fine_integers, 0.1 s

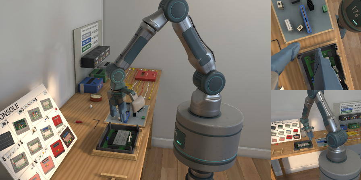R 467 4 67, -18 -15 -97, -59 80 -1, 49. Base. Camera 675 1180 660, -21 -91 -35, -98 21 4
46741,404,6686,9111,-27762,1258,4870,0,0,0

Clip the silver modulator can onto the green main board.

47280,-1573,6475,6934,-28663,1181,4869,-7,-11,-1
